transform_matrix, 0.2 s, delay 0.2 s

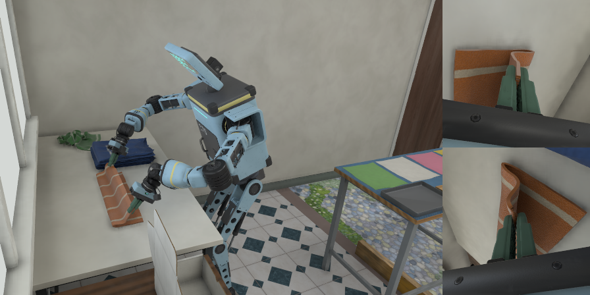R 562 -236 872, 51 37 -78, -68 -38 -63, 4. L 556 231 871, 60 -1 -80, 80 0 60, 3. Base. Camera 809 1556 1769, -41 -82 -40, -90 43 6
right matrix: 0.532 -0.677 0.508 0.562 -0.845 -0.383 0.374 -0.236 -0.059 -0.629 -0.775 0.872; gripper: 0.004
left matrix: 0.003 0.799 0.601 0.556 1.000 0.003 -0.009 0.231 -0.009 0.601 -0.799 0.871; gripper: 0.003
base: 0.000 0.000 0.000

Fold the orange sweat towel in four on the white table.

right matrix: 0.598 -0.596 0.537 0.544 -0.802 -0.447 0.397 -0.236 0.004 -0.667 -0.745 0.846; gripper: 0.000
left matrix: 0.004 0.747 0.665 0.538 1.000 0.004 -0.010 0.231 -0.010 0.665 -0.746 0.846; gripper: 0.000
